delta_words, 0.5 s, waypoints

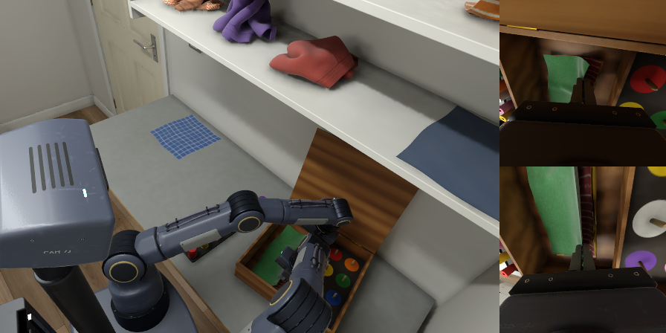R 209 980 492, -20 97 15, 78 25 -57, 2. L 309 980 629, -20 97 14, 79 25 -56, 2. Base. Camera 1835, 7 70 71, 99 -10 0

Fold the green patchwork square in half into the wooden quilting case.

R right 10 down 14 near 6 tipaway 0 open 1 L right 10 down 14 near 6 tipaway 0 open 1 B500500500
